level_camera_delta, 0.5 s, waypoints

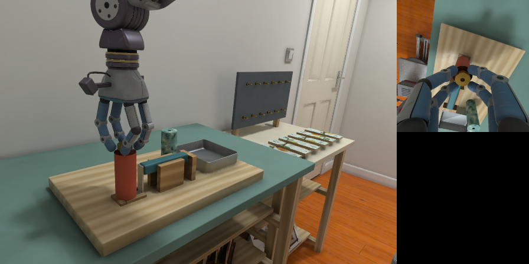R -138 190 510, 1 100 -1, -88 1 48, 17, tips 18 -17 146, 18 17 147, -18 17 147, -18 -17 147. Base. Camera 347, 2 29 96, 100 -6 0

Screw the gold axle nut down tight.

R500499500499371501499t500500500i500500500m500500500r500500500
